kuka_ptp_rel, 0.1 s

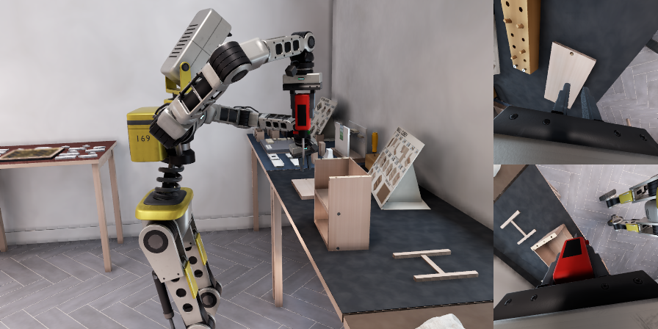R joints 135 28 -112 84 -53 96 154, 443 -139 1240, 1 0 -100, -97 23 -1, 42. L joints 64 54 -70 93 57 -94 -38, 492 353 937, 12 29 -95, -95 -24 -19, 22. Torso joints 465. Base. Camera 342 -1466 1432, -5 97 -25, 100 5 -3

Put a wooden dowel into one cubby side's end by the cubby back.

R: GRIP(32.0)
L: PTP_REL {A1 0.54, A2 -0.68, A3 -0.03, A4 -5.12, A5 1.29, A6 -0.89, A7 -3.92}
